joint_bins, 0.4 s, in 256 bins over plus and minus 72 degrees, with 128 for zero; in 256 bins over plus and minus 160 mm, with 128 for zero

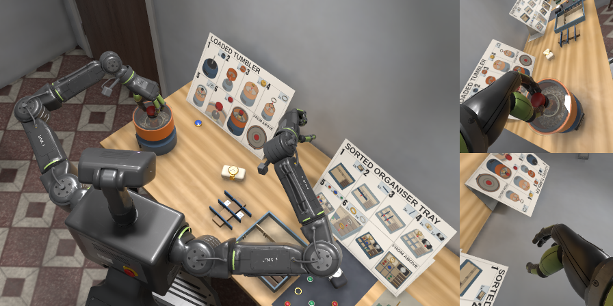R joints 128 70 -92 118 70 -70 -19, 500 -329 357, 64 -54 -55, 64 77 0, 46, tips 15 16 124, 24 77 125, 6 77 126, -10 40 66, -21 39 60. L joints 103 59 -89 93 124 -73 -45, 476 226 187, 2 -4 -100, -21 98 -4, 28, tips 15 -27 124, 24 -69 125, 6 -71 124, -10 -41 59, -21 -40 53. Torso joints 318. Base. Camera -410 -534 1522, 51 26 -82, 44 -90 -1

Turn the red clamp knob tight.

128 128 128 128 128 128 128 121 128 128 128 128 128 128 128 128 128 128 128 128 128 128 128 126 125 130 122 132 121 117 36 127 133 130 128 125 129 128 126 129 128 127 126 127 127 126 128 128 128 128
